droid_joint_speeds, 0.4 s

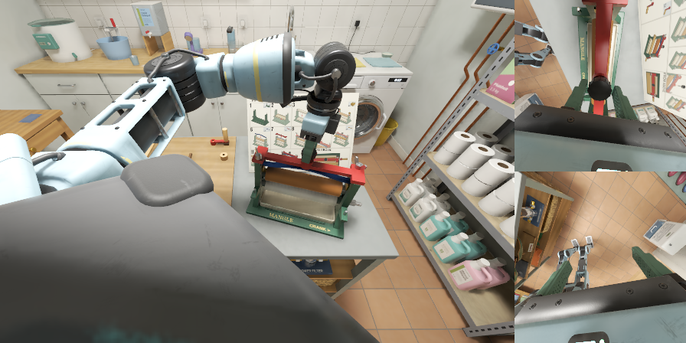R joints 14 116 21 131 121 -85 46, 307 -344 328, -1 0 -100, 0 -100 0, 110. L joints 112 43 -86 96 -85 97 160, 503 232 245, -2 0 -100, 96 29 -2, 46. Torso joints 473. Base. Head 45 46. Camera 125 57 575, 50 49 -72, 70 -71 0

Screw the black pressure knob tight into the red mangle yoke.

[0.00, 0.00, 0.00, 0.00, 0.00, 0.00, 0.00, 0.00, 0.00, 0.00, 0.00, 0.00, -0.01, -0.01, 0.10, 0.69, 0.000, 0.000, 0.000, 0.000, 0.00, 0.00]
